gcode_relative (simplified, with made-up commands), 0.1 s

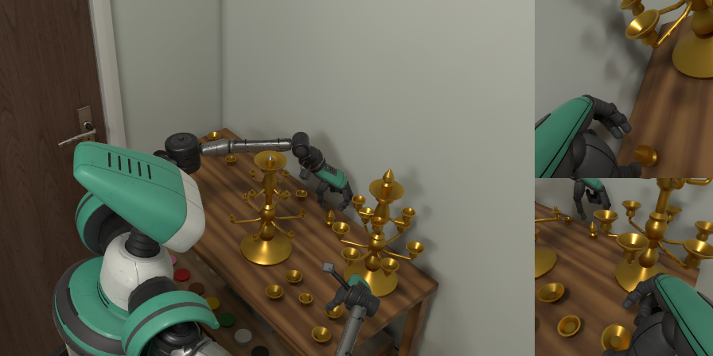R 534 -121 78, -22 45 -86, 88 48 3, 38, tips 15 11 125, 15 83 125, 6 44 74, -10 40 66, -21 39 60. L 708 200 81, 1 0 -100, -85 52 -1, 38, tips 15 -21 124, 23 -74 125, 6 -74 125, -10 -40 65, -21 -39 59. Base. Camera -166 -1066 1336, 36 71 -61, 90 -43 4

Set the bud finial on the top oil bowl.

T1 G91 G1 X0.0 Y0.0 Z0.0 A0.0 B0.0 C0.0 S37.4
T2 G91 G1 X0.0 Y0.0 Z0.0 A0.0 B0.0 C0.0 S41.4
